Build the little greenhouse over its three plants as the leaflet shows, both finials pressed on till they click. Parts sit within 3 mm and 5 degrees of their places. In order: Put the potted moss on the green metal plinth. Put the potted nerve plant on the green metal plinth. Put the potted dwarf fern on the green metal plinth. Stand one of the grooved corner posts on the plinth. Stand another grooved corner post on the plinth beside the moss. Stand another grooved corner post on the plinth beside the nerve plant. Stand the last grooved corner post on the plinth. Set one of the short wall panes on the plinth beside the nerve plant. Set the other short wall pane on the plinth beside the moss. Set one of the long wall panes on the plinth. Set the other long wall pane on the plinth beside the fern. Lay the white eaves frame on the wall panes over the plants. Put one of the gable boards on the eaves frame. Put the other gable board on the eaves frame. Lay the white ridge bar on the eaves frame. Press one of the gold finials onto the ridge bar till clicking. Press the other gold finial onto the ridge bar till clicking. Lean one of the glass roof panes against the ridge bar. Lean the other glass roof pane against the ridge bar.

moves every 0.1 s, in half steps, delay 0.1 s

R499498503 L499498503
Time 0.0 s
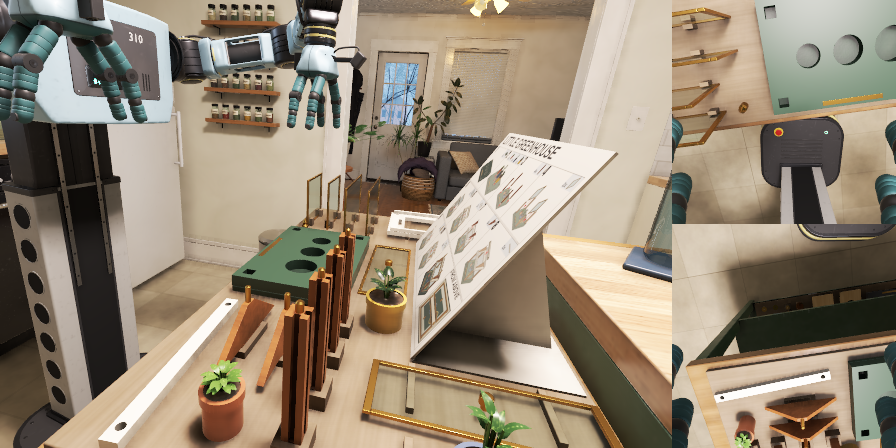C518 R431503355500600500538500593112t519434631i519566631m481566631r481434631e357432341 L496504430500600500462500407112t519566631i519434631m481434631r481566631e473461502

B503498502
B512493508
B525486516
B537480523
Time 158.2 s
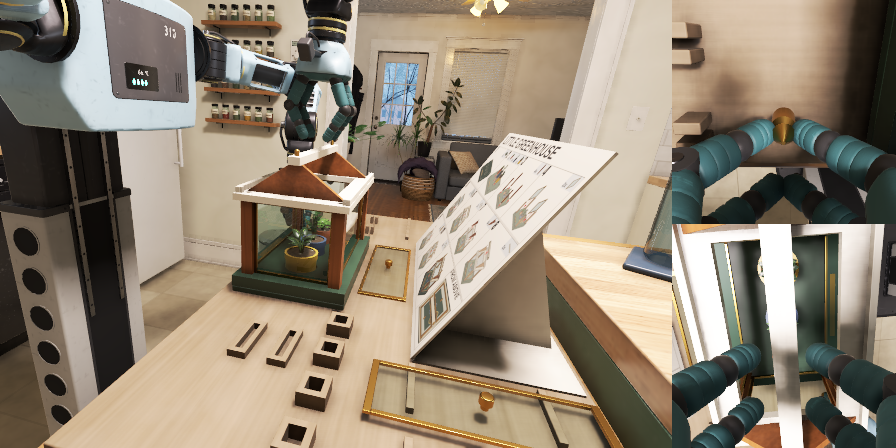C518 R499505397498600503406497535024t519480631i519520631m481521631r481479632e454452332 L486563452500600500477500403007t519511631i519488631m481494630r481506630e478480523

R503492348507600492500i500501500 Lt500491496i500513494m500512494r500488494
R502508336506610491500 Lt500490496i500515493m500513493r500487493
R499536339506616491500e409518407 Lt500490496i500516493m500514493r500486493
R497562349504618489500 Lt500489496i500517492m500515492r500485492
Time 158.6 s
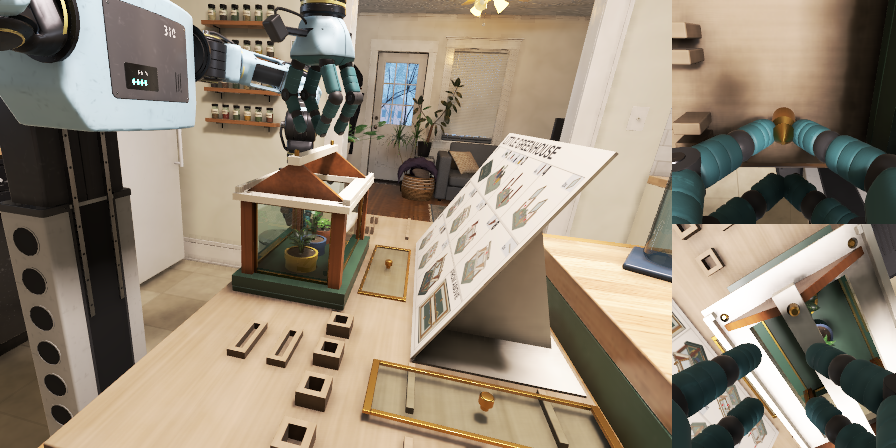C518 R500503377504600506432498573025t519480631i519521631m481521631r481479631e444452319 L486563452500600500477500403006t519511630i519488631m481494630r481506630e478480523

R496586366501618487500 Lt500488495i500518491m500517491r500483491
R496596382500612488500 Li500520490m500518490r500482490
R498586402498594490500 Lt500487494i500521489m500519489r500481489
R496566423496572493500 L498496500
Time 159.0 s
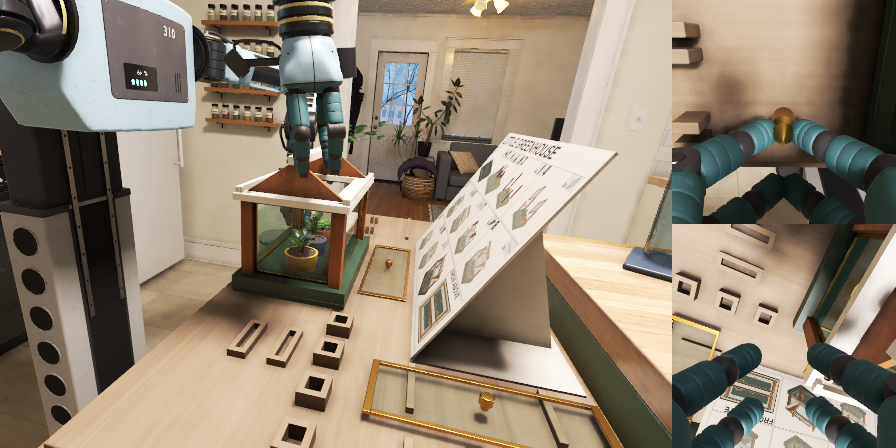C518 R500515354514599503490499600025t519480631i519521631m481521631r481479631e431457307 L486563452500600500477500403006t519511630i519488631m481495630r481505630e478480523

R498538451497544495500 L502480502500496500500t500486493i500523488m500521488r500479488
L509460504500490500500t500485493i500524487m500522487r500478487
R498504492 L523432512500472500500t500484492i500525486m500523486r500477486
R498500500500502500500 L534408517502454500500i500526485m500524485r500476485
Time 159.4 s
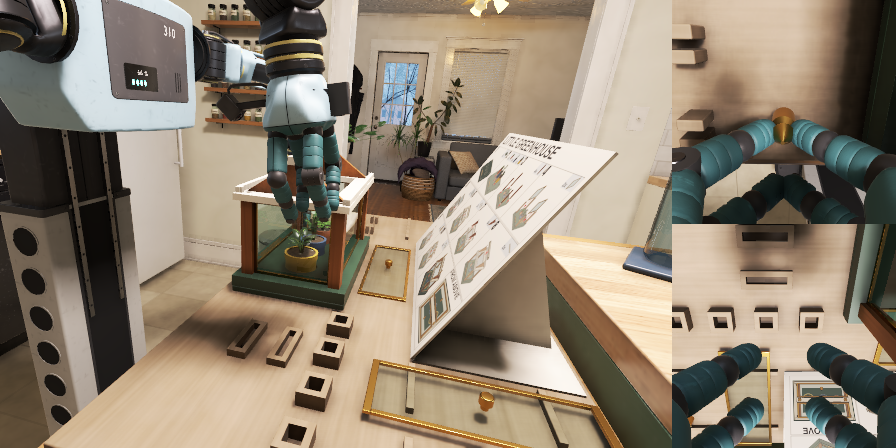C518 R500524344517598497523499597025t519480631i519521631m481521631r481479631e427461304 L487560452500600500479500402005t519510630i519489631m481495630r481505630e477479524

L537384519502434500500t500483492i500527484m500525484r500475484
Re502500502 L532366516502422500500t500483491i500528483m500526483r500474483e485452515
R498498500 L521354502502416502500t500482490i500529482m500527482r500473482e495446503
L509350484504412501500t500481490i500530481m500528481r500472481
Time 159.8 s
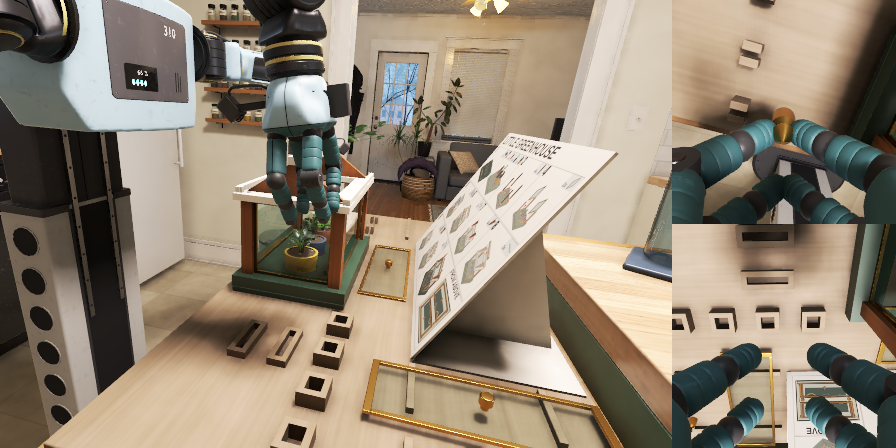C518 R500524344517599497524499597025t519480631i519521631m481521631r481479631e427461304 L493544455500600500509500400005t519510630i519489630m481495630r481505630e474474527

L502354459504410501500i500531480m500529480r500471480
L503364434504408501500t500480489i500532479m500529479r500471479
L509380408502406502500i500533478m500530478r500470478
L520398390501406504500t500479488i500534477m500531477r500469477
